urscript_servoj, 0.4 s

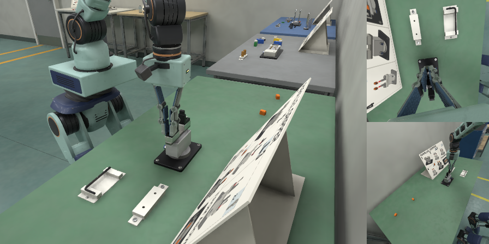R joints -4 37 -29 92 20 56 41, 537 -151 122, -1 0 -100, -95 -30 1, 8. Torso joints 385. Base. Camera 919 -599 455, -53 70 -48, 80 60 0
servoj([-0.0703, 0.6408, -0.5031, 1.6138, 0.3487, 0.9844, 0.7203])
rq_move(240)
set_torso([0.385])
set_base([0.000, 0.000, 0.0000])

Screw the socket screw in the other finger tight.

servoj([-0.1987, 0.6746, -0.6854, 1.6417, 0.4809, 1.0055, 1.4392])
rq_move(245)
set_base([0.000, 0.000, 0.0001])
